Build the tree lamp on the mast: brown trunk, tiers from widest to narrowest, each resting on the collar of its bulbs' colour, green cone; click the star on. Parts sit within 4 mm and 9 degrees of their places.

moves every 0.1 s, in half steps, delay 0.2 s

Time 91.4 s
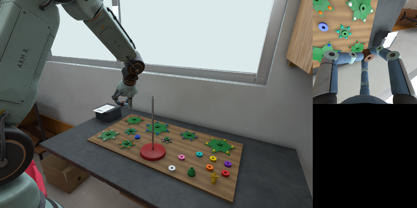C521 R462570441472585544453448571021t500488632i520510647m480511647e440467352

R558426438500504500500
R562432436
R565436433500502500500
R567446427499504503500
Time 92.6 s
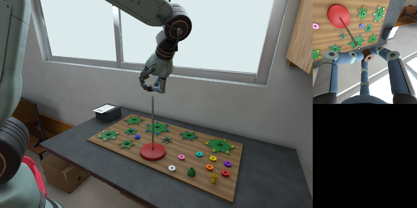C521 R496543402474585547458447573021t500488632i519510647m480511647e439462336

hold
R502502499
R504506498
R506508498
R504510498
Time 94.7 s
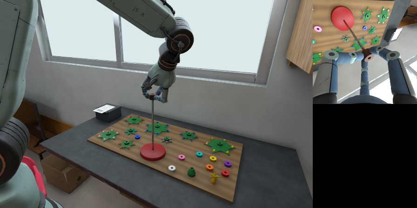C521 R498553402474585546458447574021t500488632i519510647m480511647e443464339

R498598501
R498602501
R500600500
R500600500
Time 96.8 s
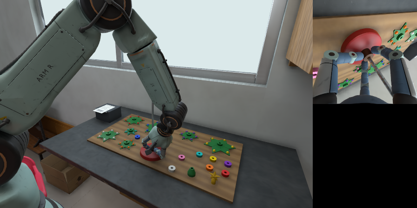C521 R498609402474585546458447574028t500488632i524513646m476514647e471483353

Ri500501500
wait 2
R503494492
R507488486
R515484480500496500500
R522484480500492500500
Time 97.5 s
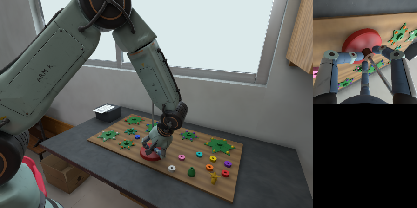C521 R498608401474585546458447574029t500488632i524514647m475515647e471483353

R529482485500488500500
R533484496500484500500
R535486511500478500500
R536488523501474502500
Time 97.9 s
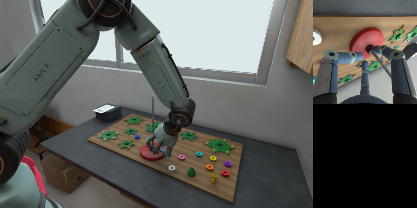C521 R504604397470585544452447570029t500488632i524514647m475515647e472483350

R533490540501468502500
R526494554500466500500
R513496566500464500500
R501500572502464499500
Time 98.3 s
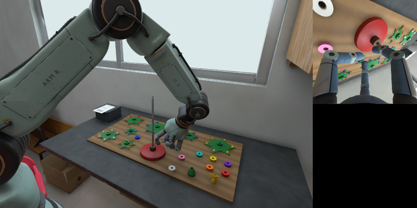C521 R511602405460585536437447557029t500488632i524514647m475515647e477490355

R487502575502464499500
R474504575500464500500
R457506571500464500500
R444508566502464499500
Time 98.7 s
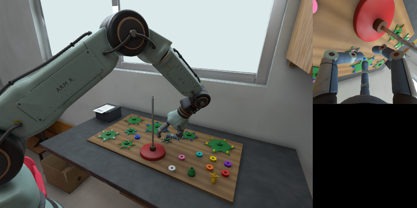C521 R508602421452585523424447538029t500488632i524514647m475515647e479499366

R430508554501464497500
R421508543499466498500
R421506530500470500500
R426506519500472500500
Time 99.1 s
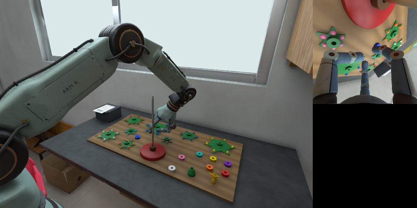C521 R493604432449585510416448516029t500488632i524514647m475515647e473503375

R442504508502478499500
R461502500500486500500
R478502499500492500500
hold
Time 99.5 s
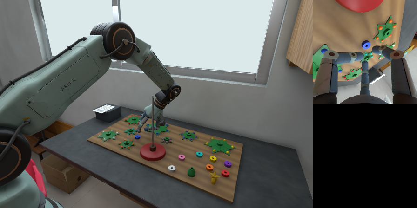C521 R480605435448586501414448502029t500488632i524514647m475515647e467501379

R500500500
hold
R500502500
R498512496
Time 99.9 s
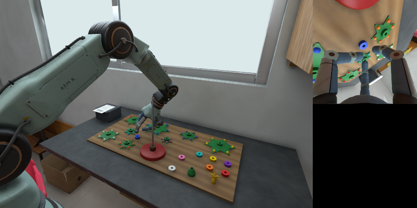C521 R480605435448586501414448501029t500488632i524514647m475515647e467501380

R498526494
R498534496
R499536498
R499530498
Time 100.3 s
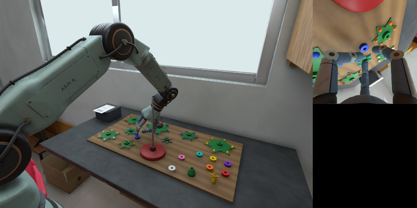C521 R479609434448586501414448501029t500488632i524514647m475515647e467502380

R499522498
R500512500
hold
hold
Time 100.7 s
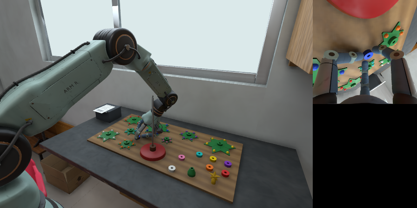C521 R479615434448586501414448501029t500488632i524514647m475515647e469506382

hold
Ri497498501m503498501
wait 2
Ri496498500m504497500
Ri495497499m505497499
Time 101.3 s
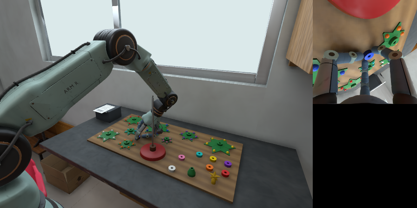C521 R479615434448586501414448501026t500488632i522513647m478513648e469506382

Rm505497499
Ri496498499m504498499
Ri494498498m506497498
Rm506498498
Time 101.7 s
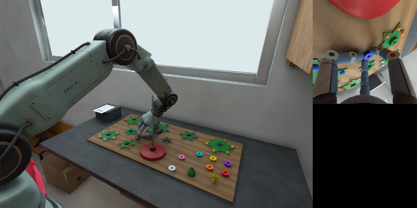C521 R479615434448586501414448501021t500488632i519510647m481510647e469506382

Ri493499498m507498498
Rm508499497
Ri492500498
Rm509500497
R500496500
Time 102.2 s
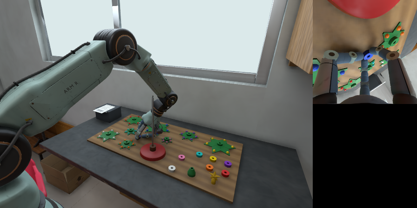C521 R479615434448586501414448501020t500488632i519510647m482510647e469506382

R500490500
R502478499
R504466498500502500500
R509446496500508500500
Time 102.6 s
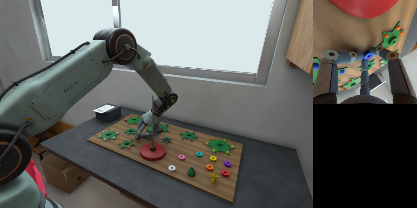C521 R479613434448586501414448501020t500488632i519511648m482510647e468504381

R517428495500512500500
R528412490500518500500
R537406486498526501500
R541404480498530501500
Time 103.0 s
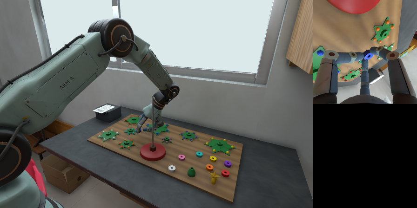C521 R482600433449586505414449506020t500488632i519511648m482510647e467496375

R542404477500534500500
R541408474501536502500
R537414471501536502500
R532418469500536500500
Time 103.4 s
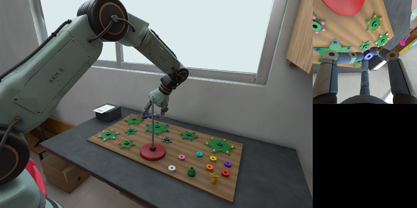C521 R491579429451586516418449526020t500488632i519511648m482510647e464485364

R526420465500536500500
R522422460499536503500
R518426457499536503500
R511434454500534500500
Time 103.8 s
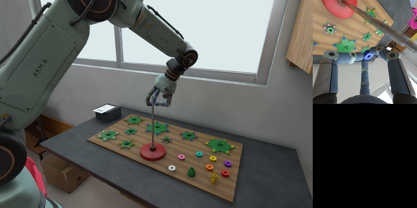C521 R498561422457585530429448548020t500488632i519511648m482510647e459475353

R504438450500534500500
R497448447500534500500
R489462446500532500500
R489480455500526500500
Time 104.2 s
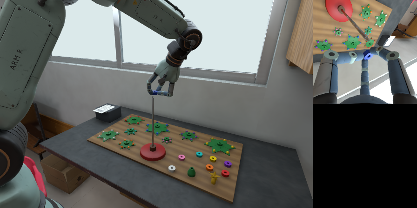C521 R500547411466585540445447564020t500488632i519511648m482510647e448467343

R490494467500518500500
R493502479499510503500
R496504486498506501500
R498504494
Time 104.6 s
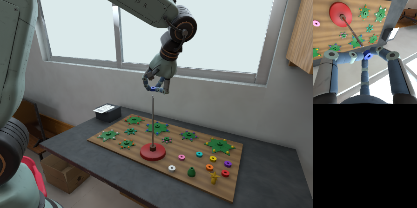C521 R498543403473585546456447572020t500488632i519511648m482510647e441463338

R497502499500500500500
hold
hold
hold
